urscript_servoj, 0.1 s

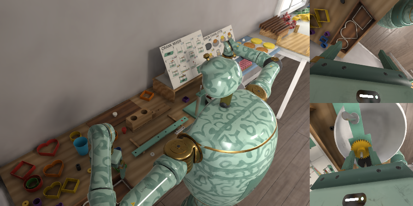R joints 116 83 -111 83 -122 108 55, 407 -580 1053, 1 1 -100, -100 0 -1, 42. L joints 91 103 -69 137 -122 127 -70, 256 415 1118, -1 1 -100, -86 -50 0, 110. Torso joints 371. Base. Camera -276 655 1943, 56 -51 -65, -67 -74 0
servoj([2.0235, 1.4513, -1.9440, 1.4456, -2.1220, 1.8841, 0.9517]) # right
rq_move(158) # right
servoj([1.5913, 1.8037, -1.2009, 2.3867, -2.1251, 2.2089, -1.2191]) # left
rq_move(0) # left
set_torso([0.371])
set_base([0.000, 0.000, 0.0000])

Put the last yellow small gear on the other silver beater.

servoj([2.0829, 1.4493, -1.9138, 1.4515, -2.1913, 2.0120, 0.8953]) # right
set_base([0.000, 0.000, -0.0001])
